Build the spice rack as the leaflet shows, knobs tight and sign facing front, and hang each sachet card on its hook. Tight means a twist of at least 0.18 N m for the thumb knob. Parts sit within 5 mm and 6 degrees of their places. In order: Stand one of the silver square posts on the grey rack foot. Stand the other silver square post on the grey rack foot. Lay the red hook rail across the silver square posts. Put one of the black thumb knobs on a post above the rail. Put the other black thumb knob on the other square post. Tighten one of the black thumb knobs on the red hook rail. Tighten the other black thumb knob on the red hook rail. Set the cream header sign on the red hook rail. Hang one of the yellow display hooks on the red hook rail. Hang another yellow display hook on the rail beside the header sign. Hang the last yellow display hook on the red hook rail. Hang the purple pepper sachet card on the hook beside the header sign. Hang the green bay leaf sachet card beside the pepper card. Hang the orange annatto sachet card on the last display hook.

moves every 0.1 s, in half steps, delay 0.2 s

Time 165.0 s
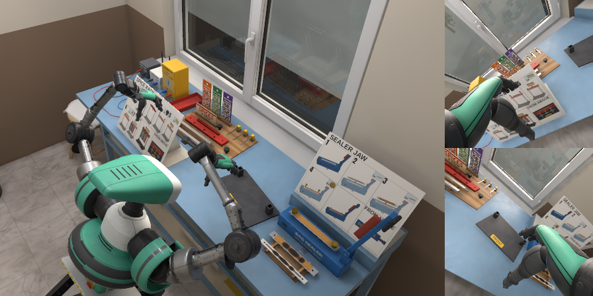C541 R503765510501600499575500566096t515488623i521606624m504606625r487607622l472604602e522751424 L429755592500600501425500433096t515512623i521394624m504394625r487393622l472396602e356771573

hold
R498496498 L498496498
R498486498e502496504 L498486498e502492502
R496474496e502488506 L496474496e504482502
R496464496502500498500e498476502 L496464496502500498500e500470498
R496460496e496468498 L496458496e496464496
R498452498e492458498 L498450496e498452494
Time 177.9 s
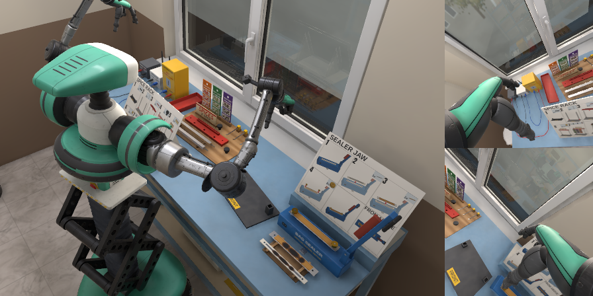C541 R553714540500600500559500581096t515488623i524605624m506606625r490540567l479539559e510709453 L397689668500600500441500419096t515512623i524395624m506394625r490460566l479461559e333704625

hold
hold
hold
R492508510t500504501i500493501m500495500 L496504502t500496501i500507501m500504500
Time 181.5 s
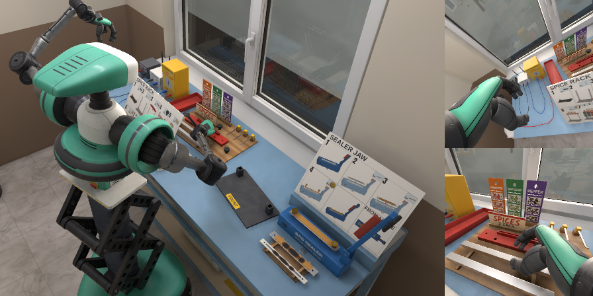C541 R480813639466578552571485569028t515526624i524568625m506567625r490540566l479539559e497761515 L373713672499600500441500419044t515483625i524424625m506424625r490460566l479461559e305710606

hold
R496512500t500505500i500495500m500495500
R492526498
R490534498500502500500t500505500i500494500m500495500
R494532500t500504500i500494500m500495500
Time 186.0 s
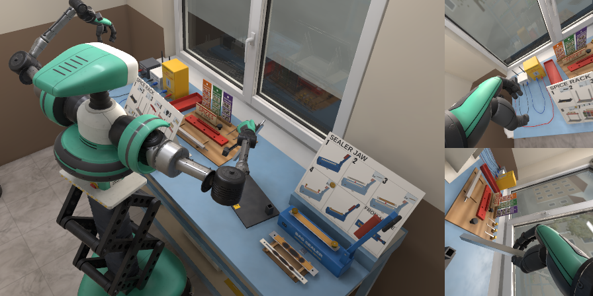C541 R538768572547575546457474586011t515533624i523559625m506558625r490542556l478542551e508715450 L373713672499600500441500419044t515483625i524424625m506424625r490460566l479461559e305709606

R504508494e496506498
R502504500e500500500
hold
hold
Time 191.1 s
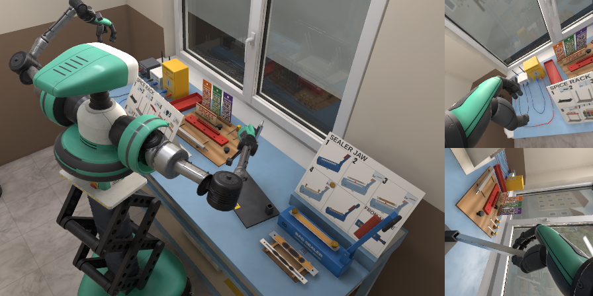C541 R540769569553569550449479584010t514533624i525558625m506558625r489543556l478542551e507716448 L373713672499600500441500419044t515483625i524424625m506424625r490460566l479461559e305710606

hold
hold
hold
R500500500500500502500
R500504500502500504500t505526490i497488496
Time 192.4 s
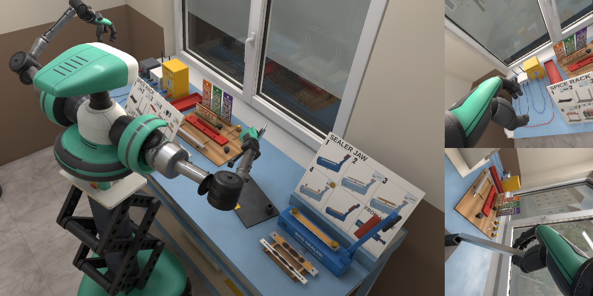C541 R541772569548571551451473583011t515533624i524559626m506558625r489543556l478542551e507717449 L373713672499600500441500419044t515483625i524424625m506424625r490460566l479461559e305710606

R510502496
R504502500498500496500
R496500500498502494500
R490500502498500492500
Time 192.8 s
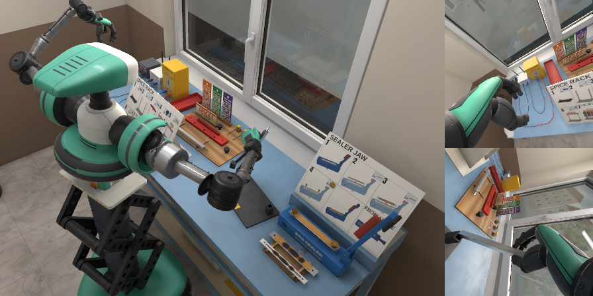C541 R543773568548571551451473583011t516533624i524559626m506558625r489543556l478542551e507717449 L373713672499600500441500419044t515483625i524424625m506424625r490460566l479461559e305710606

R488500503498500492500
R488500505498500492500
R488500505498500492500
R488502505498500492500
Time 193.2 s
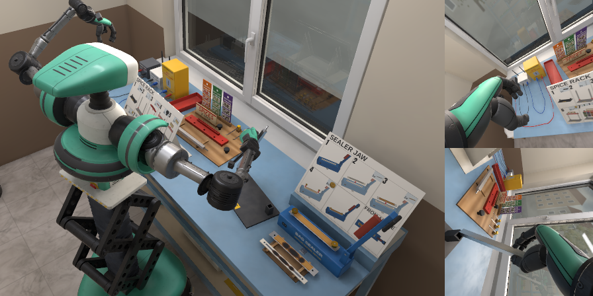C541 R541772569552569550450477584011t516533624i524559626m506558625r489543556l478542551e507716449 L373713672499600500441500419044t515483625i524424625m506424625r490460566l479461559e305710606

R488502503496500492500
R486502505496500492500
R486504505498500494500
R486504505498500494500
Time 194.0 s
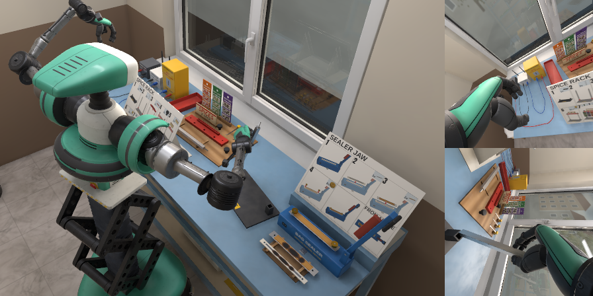C541 R536771570559565548448485584010t515533624i524559626m506558625r489543556l478542551e507716449 L373713672499600500441500419044t515483625i524424625m506424625r490460566l479461559e305710606

R504500498500500504500
hold
hold
hold
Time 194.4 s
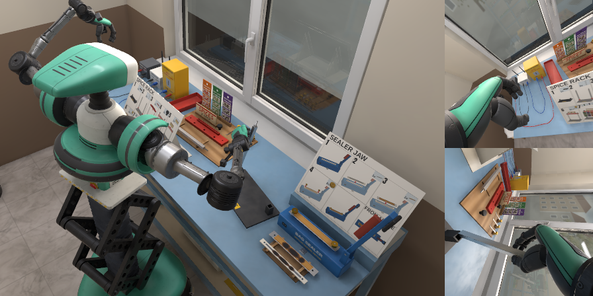C541 R536771570559565548448485584010t516533624i524559626m506558625r489543556l478542551e507716448 L373713672499600500441500419044t515483625i524424625m506424625r490460566l479461559e305710606

hold
hold
R500496500t503526490i498486495
R502492500
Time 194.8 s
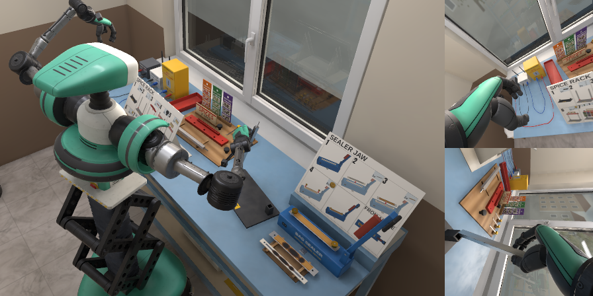C541 R535771570559565548448485584010t516533624i524559626m506558625r489543556l478542551e507716449 L373713672499600500441500419044t515483625i524424625m506424625r490460566l479461559e305710606

R506490500500498502500
R510488498500496504500
R514492493500496508500
R518494493502494510500
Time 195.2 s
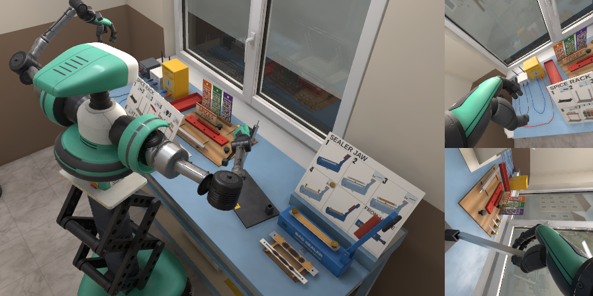C541 R536770570557566549447484583010t515533624i525559626m506558625r489543556l478542551e507716448 L373713672499600500441499419044t515483625i524424625m506424625r490460566l479461559e305710606

R518496495502494510500
R514496497502496508500
R508498498502498504500
hold
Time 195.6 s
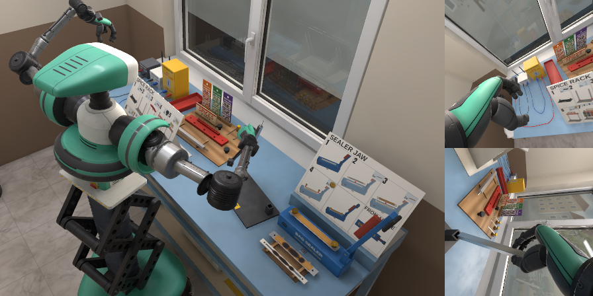C541 R540769569551569551446480581010t515533624i525559626m506558625r489543556l478542551e507716448 L373713672499600500441500419044t515483625i524424625m506424625r490460566l479461559e305710606

hold
hold
hold
hold
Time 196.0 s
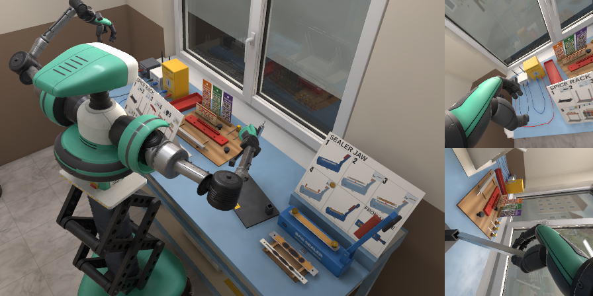C541 R540769569551569552445479581010t515533624i525559626m506558625r489543556l478542551e507716448 L373713672499600500441500419044t515483625i524424625m506424625r490460566l479461559e305710606

R500502500500502502500
R498506500500502506500
R500510500500504506500
R500510500500504506500
R502510498498504506500
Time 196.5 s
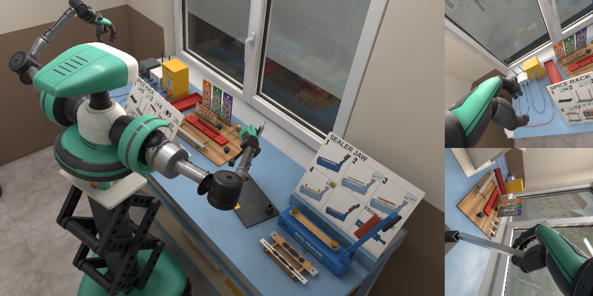C541 R540770569550570551447478582010t515533624i525559626m506558625r489543556l478542551e507716449 L373713672499600500441500419044t515483625i524424625m506424625r490460566l479461559e305710606

R502510498
R506506498
R508504498
R512502495
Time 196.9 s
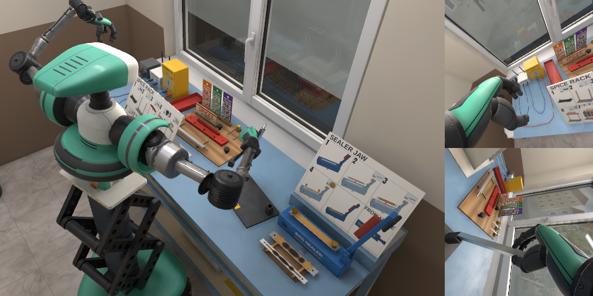C541 R541772569549572550449477583010t515533624i525559626m506558625r489543556l478542551e508716449 L373713672499600500441500419044t515483625i524424625m506424625r490460566l479461559e305710606

R512502495
R506502498500500498500
R498500500500500494500
R492500502498500492500
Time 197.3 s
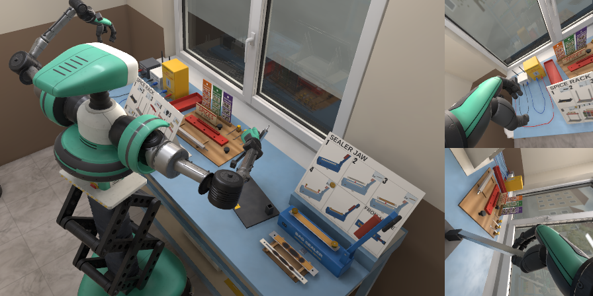C541 R543773568549572550449477583011t516533624i525559626m506558625r489543556l478542551e508716449 L373713672499600500441499419044t515483625i524424625m506424625r490460566l479461559e305710606

R490500502498500492500
R488500503498500492500
R488500503496500494500
R486500505496500494500t504526489i496486494m499490495
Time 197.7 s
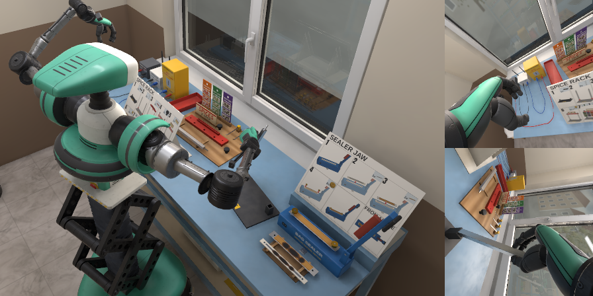C541 R541772569553569549448480583011t515533624i525559626m506558625r489543556l478542551e508716449 L373713672499600500441500419044t515483625i524424625m506424625r490460566l479461559e305710606

R488502505498500492500
R486502505498500492500
R486502503498500492500
R486502503496500492500
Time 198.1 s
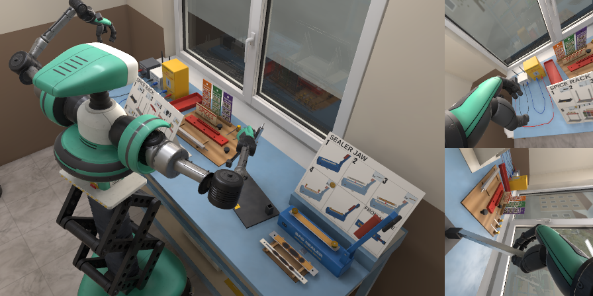C541 R539772570556567548447484584010t515533624i523559626m506558625r489543556l478542551e508715449 L373713672499600500441500419044t515483625i524424625m506424625r490460566l479461559e305710606

R488502503496500494500
R488504505498500494500
R488506505498500494500
R486506503498500494500
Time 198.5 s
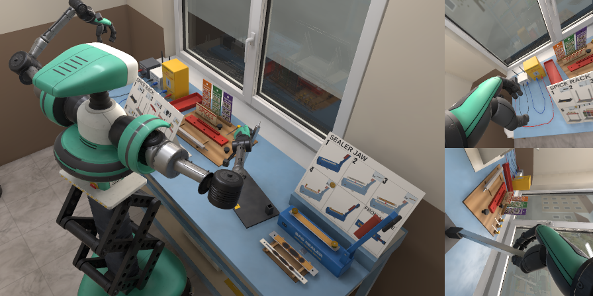C541 R536772570560565547447489584010t515533624i523559626m506558625r489543556l478542551e508716449 L373713672499600500441500419044t515483625i524424625m506424625r490460566l479461559e305710606

R488508503496500494500
R488508503496500494500
R504500500500500502500
hold
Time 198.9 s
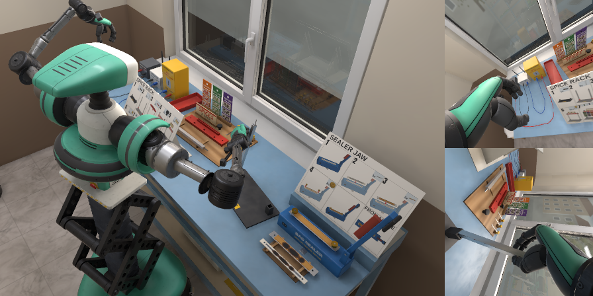C541 R534771571563563546446492584010t514533624i523559625m506558625r489543556l478542551e508716450 L372713672499600500441500419044t515483625i524424625m506424625r490460566l479461559e305710606

hold
hold
hold
hold
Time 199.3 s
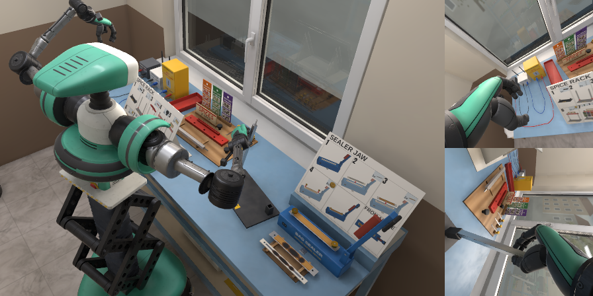C541 R535771571561564547446491584010t515533624i523559625m506558625r489543556l478542551e508716449 L373713672499600500441500419044t515483625i524424625m506424625r490460566l479461559e305710606

R500496500
R502492498
R506490498502500504500
R512490495504500510500
R516492493505500514500
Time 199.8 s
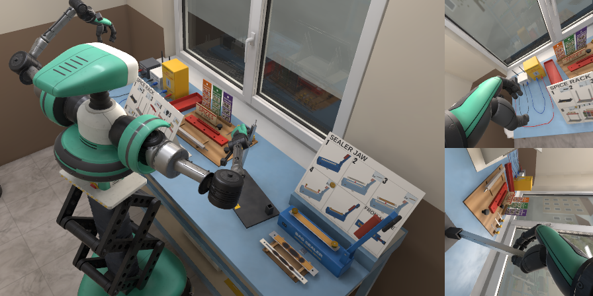C541 R535770571561564547446490584010t515533624i523559626m506558625r489543556l478542551e508716449 L373713672499600500441499419044t515483625i524424625m506424625r490460566l479461559e305710606

R520496491507500516500
R520496493507502514500
R518498495507502512500
R510498498
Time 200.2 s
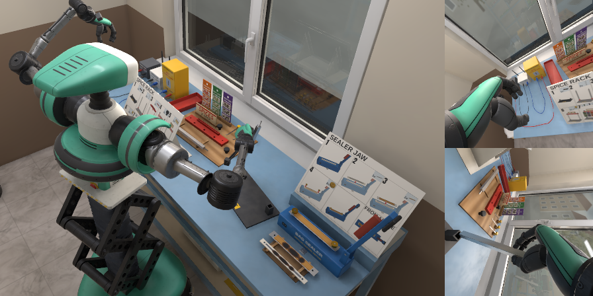C541 R538770570554568549448481583010t515533624i523559626m506558625r489543556l478542551e507715448 L373713672499600500441500419044t515483625i524424625m506424625r490460566l479461559e305710606

hold
hold
hold
hold
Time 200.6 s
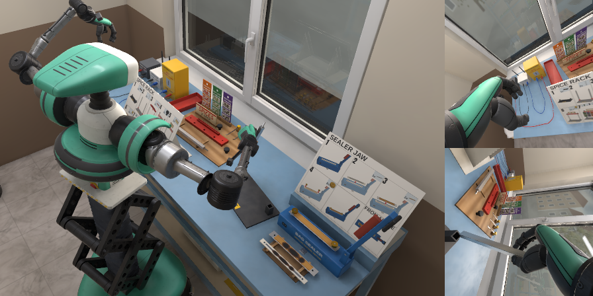C541 R540770569552569550449479583010t515533624i523559626m506558625r489543556l478542551e507715448 L373713672499600500441500419044t515483625i524424625m506424625r490460566l479461559e305710606

R500500498500498500500
R500504498498496502500
R502506500498494502500
R502508500498494504500
R504508500498494504500
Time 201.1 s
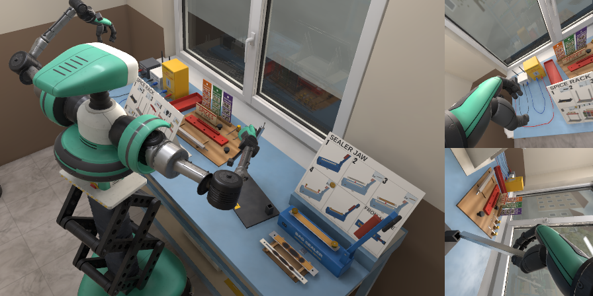C541 R540770569551570550447479582010t515533624i523559626m506558625r489543556l478542551e507715449 L373713672499600500441500419044t515483625i524424625m506424625r490460566l479461559e305710606

R504510498t503526490
R504508498
R508504498
R510502498500498500500
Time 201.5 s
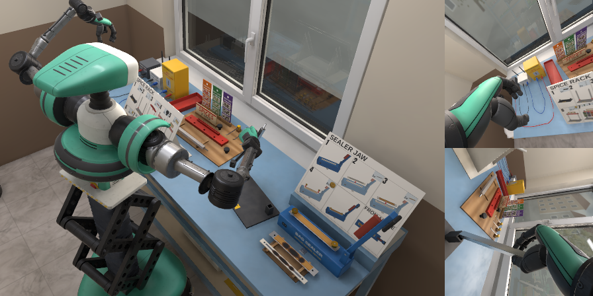C541 R540772569548571551445479581010t515533624i523559626m506558625r489543556l478542551e508716449 L373713672499600500441500419044t515483625i524424625m506424625r490460566l479461559e305710606

R510500498
R510500496
R504500498498500496500
R494500500498502494500
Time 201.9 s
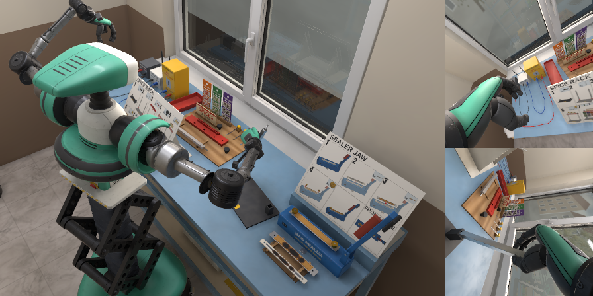C541 R542773569548571552445479580011t515533624i523559626m506558625r489543556l478542551e508716450 L373713672499600500441500419044t515483625i524424625m506424625r490460566l479461559e305710606

R488498503498500492500
R488498503498500492500
R488498505498500492500
R488498505498500492500
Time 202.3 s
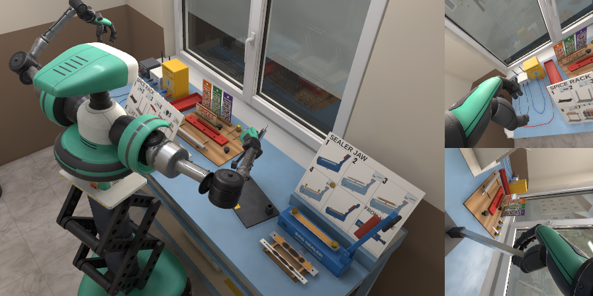C541 R541773569551570550444483581011t515533624i523559626m506558625r489543556l478542551e508715450 L373713672499600500441500419044t515483625i524424625m506424625r490460566l479461559e305710606

R488498505498500492500
R488498503498500492500
R486498503498500492500
R486496503498500492500
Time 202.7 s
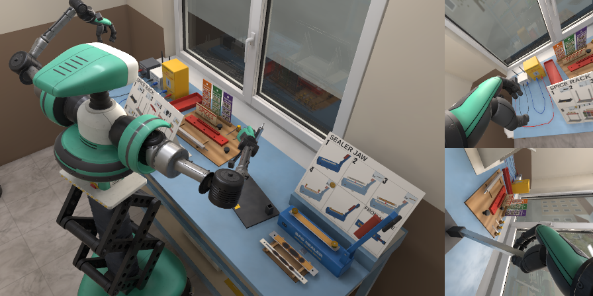C541 R539773570555568549443487581011t515533624i523559626m506558625r489543556l478542551e508715450 L373713672499600500441499419044t515483625i524424625m506424625r490460566l479461559e305710606

R488498505498500492500
R488498505498500492500
R488500505498500494500
R488500503498500494500
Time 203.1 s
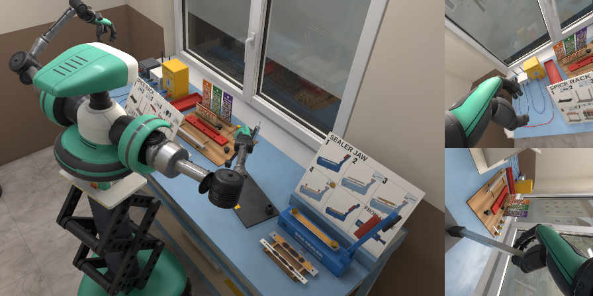C541 R536772570558565548443491581011t515533624i523559626m506558625r489543556l478542551e508715450 L373713672499600500441500419044t515483625i524424625m506424625r490460566l479461559e305710606

R486502503498500492500
R486502503498500492500
R486502505498500494500
R488502505498500494500t502526490
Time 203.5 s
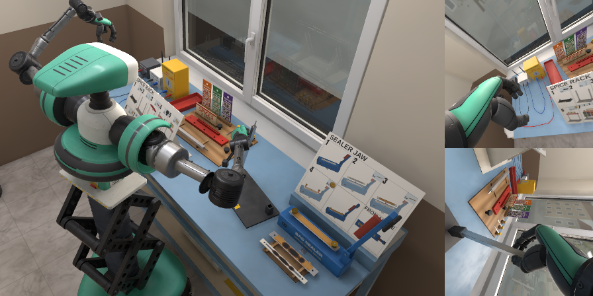C541 R534772571561563547442495582011t515533624i523559626m506558625r489543556l478542551e508715450 L373713672499600500441500419044t515483625i524424625m506424625r490460566l479461559e305710606

R490502504498500494500
R488502503498500494500
R486502503498500494500
R488504503498500494500
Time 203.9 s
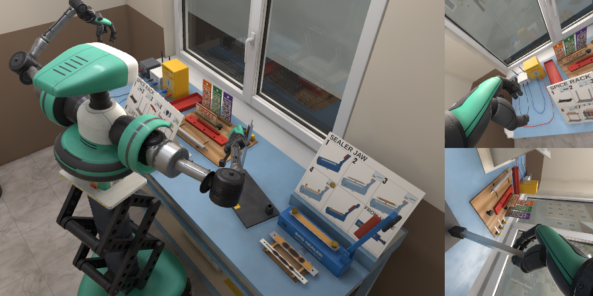C541 R532773572564561546442499582011t515533624i523559626m506558625r489543556l478542551e509715451 L373713672499600500441500419044t515483625i524424625m506424625r490460566l479461559e305710606

R490506504498498494500
R490508502498498494500
R488508503
R490508502500500496500
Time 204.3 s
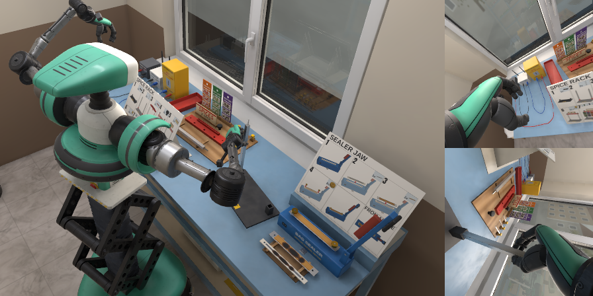C541 R529774573566559546442502581011t515533624i523559626m506558625r489543556l478542551e509716452 L373713672499600500441500419044t515483625i524424625m506424625r490460566l479461559e305710606

R494508502
R496510502500500498500
R498512500
R500512500
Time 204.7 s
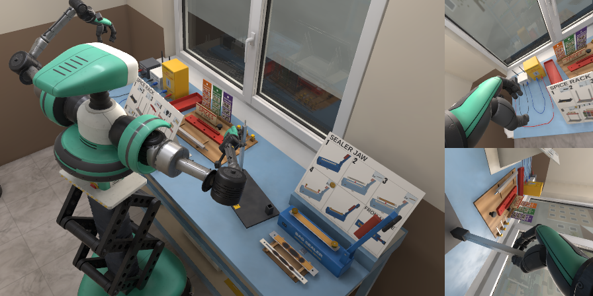C541 R528776573567558545442503581011t514533624i523559626m506558625r489543556l478542551e510716453 L373713672499600500441500419044t515483625i524424625m506424625r490460566l479461559e305710606

R500512500
R500510500
R500510498
R500510500
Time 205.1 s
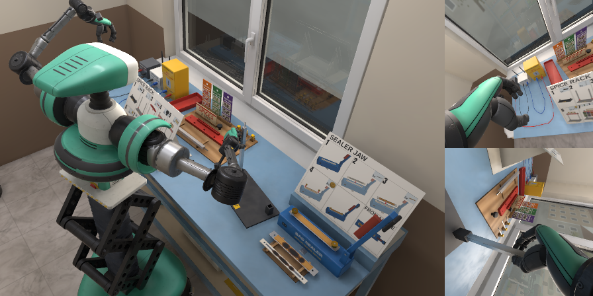C541 R528778573567558545442504581011t514533624i523559626m506558625r489543556l478542551e511716454 L373713672499600500441500419044t515483625i524424625m506424625r490460566l479461559e305710606

R500512500
R500512500
R500512500
R500510500
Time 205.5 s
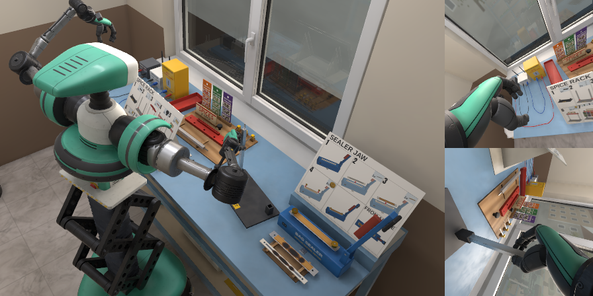C541 R528781573567558545442503581011t514533624i523559626m506558625r489543556l478542551e511716454 L373713672499600500441500419044t515483625i524424625m506424625r490460566l479461559e305710606

R500508500
R500506500
hold
hold
